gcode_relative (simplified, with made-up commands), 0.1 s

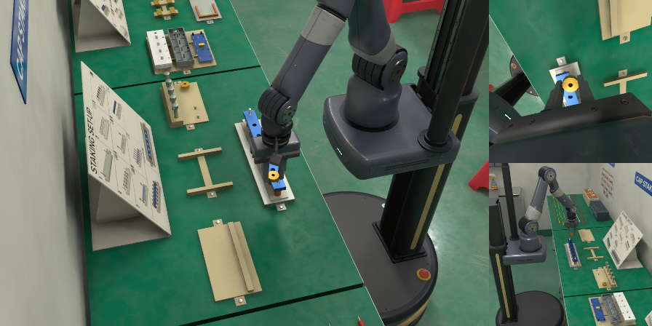R 387 160 906, 1 0 -100, 100 0 1, 29. Base. Camera 698 1082 1925, -18 -68 -71, -97 25 0

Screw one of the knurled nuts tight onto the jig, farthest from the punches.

G91 G1 X-3.9 Y-2.7 Z-0.7 A0.0 B0.0 C0.0 S0.9
